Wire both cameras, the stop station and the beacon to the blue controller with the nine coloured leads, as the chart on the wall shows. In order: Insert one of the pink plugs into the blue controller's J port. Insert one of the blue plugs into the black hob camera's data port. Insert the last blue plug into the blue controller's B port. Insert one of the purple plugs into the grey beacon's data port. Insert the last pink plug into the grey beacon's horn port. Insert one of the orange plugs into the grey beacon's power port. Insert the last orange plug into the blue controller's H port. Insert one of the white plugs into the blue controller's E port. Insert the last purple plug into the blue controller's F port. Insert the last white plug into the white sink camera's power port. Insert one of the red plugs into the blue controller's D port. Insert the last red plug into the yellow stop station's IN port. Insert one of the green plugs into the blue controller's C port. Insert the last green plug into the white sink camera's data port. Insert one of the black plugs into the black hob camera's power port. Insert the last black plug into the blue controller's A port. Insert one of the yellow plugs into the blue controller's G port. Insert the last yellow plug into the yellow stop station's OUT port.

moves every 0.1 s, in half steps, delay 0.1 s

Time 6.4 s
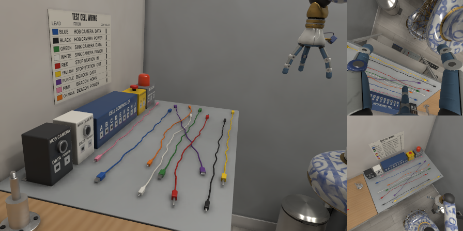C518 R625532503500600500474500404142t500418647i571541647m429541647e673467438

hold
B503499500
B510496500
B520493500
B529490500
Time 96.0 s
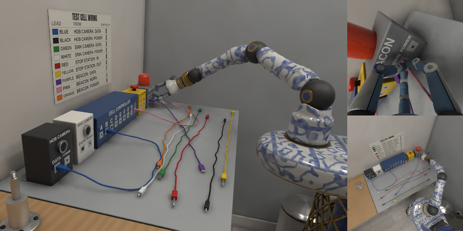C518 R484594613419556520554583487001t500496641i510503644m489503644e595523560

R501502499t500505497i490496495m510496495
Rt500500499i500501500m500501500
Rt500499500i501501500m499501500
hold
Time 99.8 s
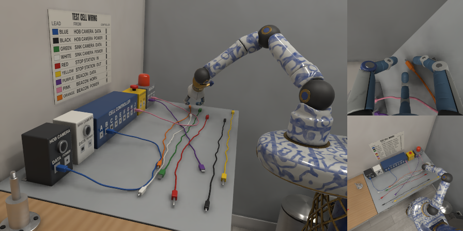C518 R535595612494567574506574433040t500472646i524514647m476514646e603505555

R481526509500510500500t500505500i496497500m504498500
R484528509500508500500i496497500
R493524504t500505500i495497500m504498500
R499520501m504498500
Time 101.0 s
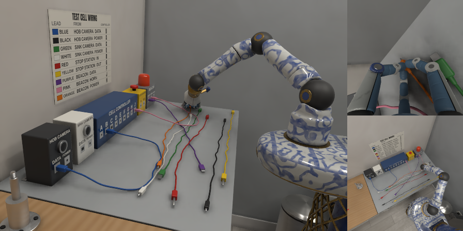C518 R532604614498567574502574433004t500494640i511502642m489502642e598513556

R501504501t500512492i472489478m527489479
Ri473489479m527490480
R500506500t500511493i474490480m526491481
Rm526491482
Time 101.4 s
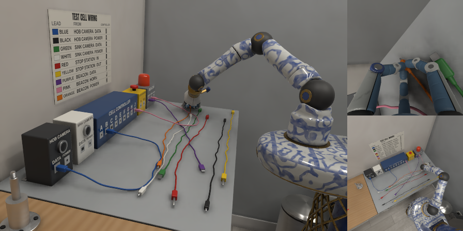C518 R532604614498567575502575433003t500494640i511502642m489502642e597513556

Ri474491481
Rt500513492i471489477m528490479
R500506503i471489476m529490477
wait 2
R501504501i470489476
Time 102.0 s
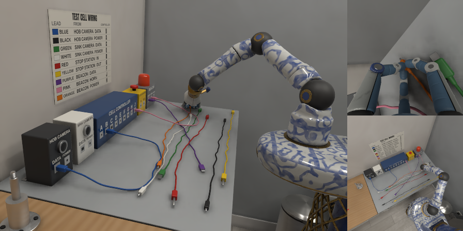C518 R532604613498566575502575434003t500494640i510502642m489502642e597513556

R501498501
R501494501
R500490500
R500484500i470490475m530491477
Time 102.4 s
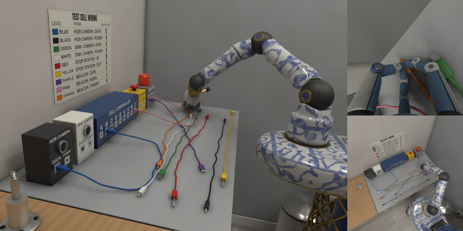C518 R532603614498567574502574433003t500495640i510502642m489502642e598512556

R500480500
R500472500
R500462500t500511493
R500460500i469490475
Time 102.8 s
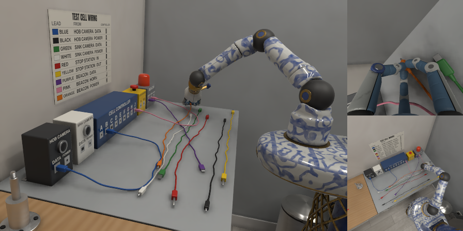C518 R532598614498567574502574433003t500495640i510502642m489503642e599510555

R499464501
R499474501m531491476
Rt500510493i469490474
hold
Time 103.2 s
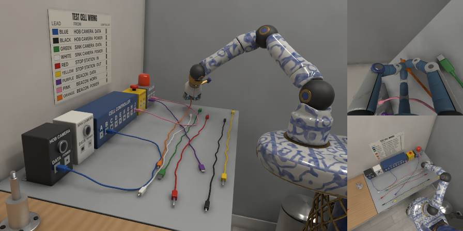C518 R532591614497567574502574433003t500495640i510502642m489503642e600506553

hold
Rt500510494
Ri468490474
Rm531491475
R494492503500496500500t500509494i468490473
R481480506500488500500
R471474507501478501500m532491475e515494502
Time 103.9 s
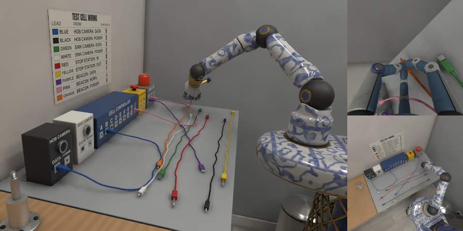C518 R531590614496567574504574433003t500495640i510502642m489503642e601505553

R469478507503468500500e524492505
R473484509504460502500t500509495
R476490509504456502500t500508495
R478494509503454503500i467490472
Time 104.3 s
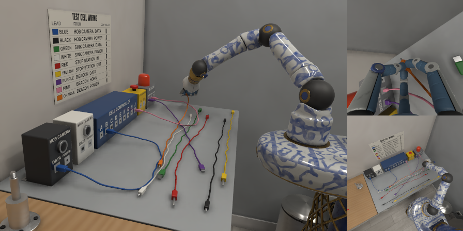C518 R524586616478565572520576438003t500495640i510502642m489503642e607503554

R478498506503454503500m532491474
R480498508503454503500
R480500508503454503500
R481502509504454504500
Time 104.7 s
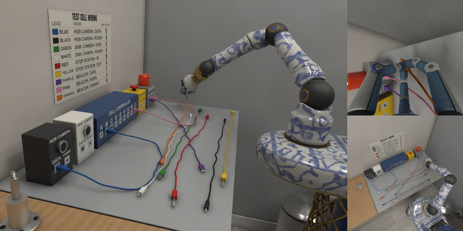C518 R519586617457564564536577447003t500495640i510502642m489503642e612503556

R481504509503454506500t500507496
R480506510501452504500m533491474
R477508510501452504500i467490471
R473512511501456504500
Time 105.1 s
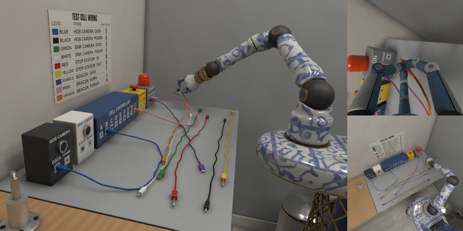C518 R515586619437561547550579464003t500495640i510502642m489503642e616505559

R467514514501460504500
R460518512501466504500i466490471m533491473
R457520512500476503500
R460522512501484501500t500506496
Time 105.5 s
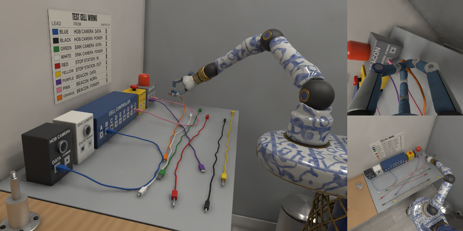C518 R507589621424559527556581480003t500494640i510502642m489503642e608510560

R463520510501488501500
R474514507i466491470
R486506502t500506497
hold
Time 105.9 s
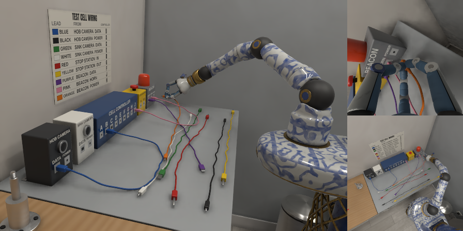C518 R499594623421559519557581486003t500494640i510502642m489503642e600519560

Rm534492473
hold
R494500500
R483502499500498503500m534492472
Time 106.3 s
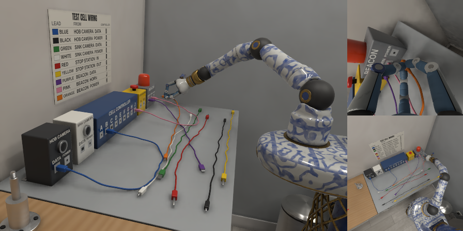C518 R498594623421558520557581486003t500494641i510502642m489503642e599519560

R475504499t500505497i465491469
R472502499
R476500497501500501500
R482500501
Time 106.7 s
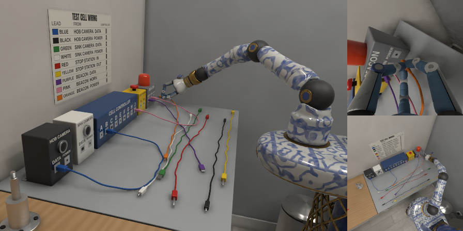C518 R493594622420558519556582486003t500494641i510502642m489503642e595522560

R490498504
hold
R497498500t500504498
hold
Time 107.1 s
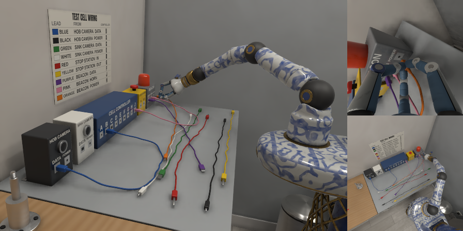C518 R491594623420557519556582487003t500494641i510502642m489503642e594523560

R500500500
hold
R499500501
R493500501499500499500
R490500501m535492471
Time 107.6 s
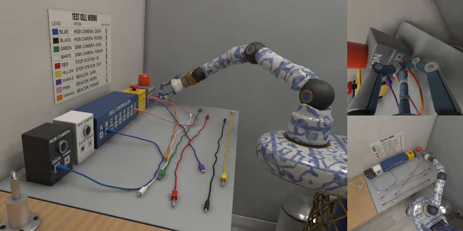C518 R491594623420557519556582487003t500494641i510502642m489503642e593524559

R491500502
R491500502
R490502501t500504498m534493472
R491502502i465492469m534493473
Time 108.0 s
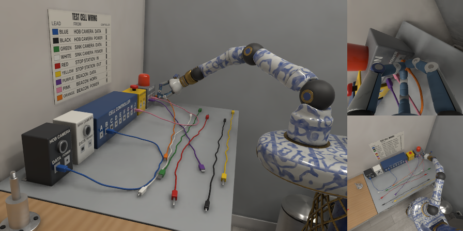C518 R489594623420558519556582486003t500494641i510502642m489503642e591525559

Rt500503499
Ri465492470m534493474
hold
Ri465492469m534493473
R491502502
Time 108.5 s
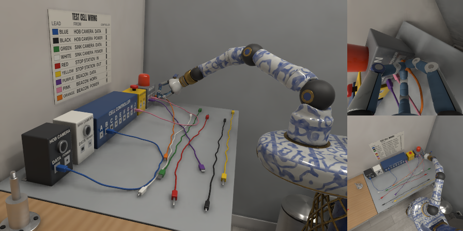C518 R489594623420558519556582486003t500494641i510502642m489503642e591526559

R489502502
R487502504t500502499i465492470m533494474
R487500504
R486502502
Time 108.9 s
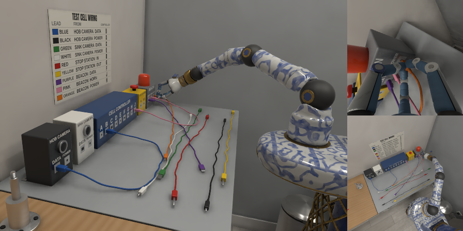C518 R488594624421558519556582486003t500494641i510503642m489504642e590526558

R484506501i465493471m533493475
R483506502t500501500i466493471
R483506502t500513490i473487477m528486478
R483506502
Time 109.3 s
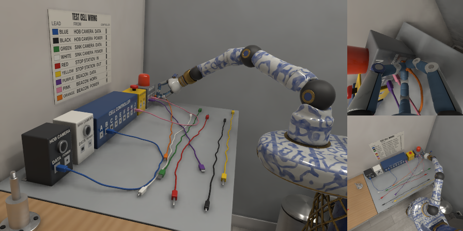C518 R488594624421558519556582486003t500495640i510503642m488505642e589527558

Ri473487478
R486506502
hold
hold
R496504501
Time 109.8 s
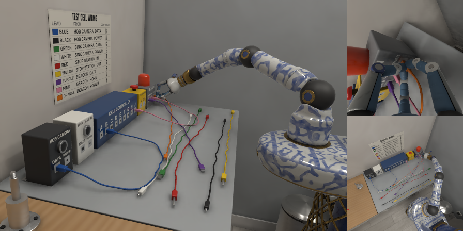C518 R487594624421558519556582486002t500496639i510503642m488504642e588528558

R501502499t500510494i475489481m526488481
R501502499t500506496i479491486m521491486
R501500499t500504498i483494489m518494490
R504496499t500501499i486496492m515496492
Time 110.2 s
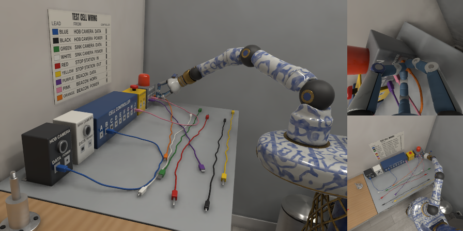C518 R487594624420558519556582486003t500495639i510502642m488503642e589527558

R510490499500498500500t500501500i490497495m510497496
R519482497t500501499i496499498m504499498
R530474494t500500499i500500499m500500499
R537470493t500499500i501501500m500501499
